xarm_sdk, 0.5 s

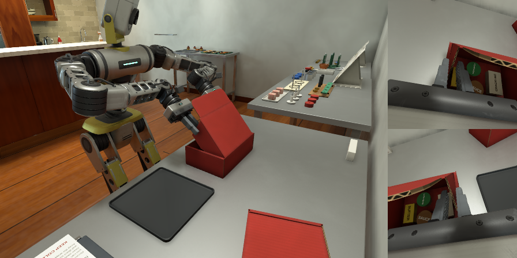R 480 -46 956, 81 -1 -59, -1 -100 0, 16. L 482 184 956, 81 0 -59, -1 -100 0, 16. Base. Camera 904 -662 1301, -53 74 -42, 82 57 -1
right.set_servo_cartesian([480.0, -45.8, 955.9, -179.7, -53.9, -0.9])
right.set_gripper_position(123)
left.set_servo_cartesian([482.3, 183.5, 956.0, 180.0, -53.9, -0.3])
left.set_gripper_position(123)
base.move(0.0, 0.0, 0.0)

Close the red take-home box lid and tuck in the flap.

right.set_servo_cartesian([470.1, -83.0, 994.3, -190.0, -45.6, 18.7])
right.set_gripper_position(153)
left.set_servo_cartesian([473.2, 220.8, 993.6, 190.3, -45.3, -20.1])
left.set_gripper_position(158)
